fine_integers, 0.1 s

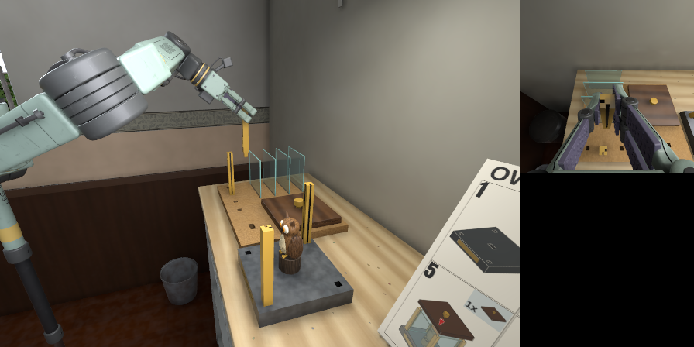R 757 237 276, 75 14 -65, 18 -98 0, 14. Base. Camera 705 -533 378, 11 93 -35, 99 -12 -1
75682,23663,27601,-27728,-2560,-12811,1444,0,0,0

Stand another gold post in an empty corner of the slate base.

79253,19828,30049,-27672,-2430,-12971,679,-1,-2,-1
